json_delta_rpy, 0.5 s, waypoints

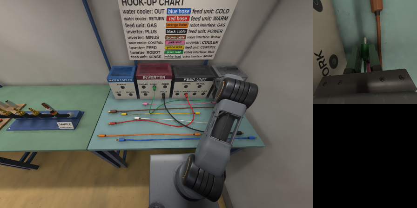R 536 -328 44, 1 -41 -91, -100 -2 -1, 20. Base. Camera 17 164 628, 65 -2 -76, -3 -100 0

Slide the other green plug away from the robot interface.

{"arm": {"position": {"x": -97.3, "y": -63.8, "z": 10.3}, "rotation": {"roll": 0.8, "pitch": 0.4, "yaw": 14.8}, "grip": 0.00}, "base": {"forward": -0.1, "left": 0.0, "turn_left": 0.0}}
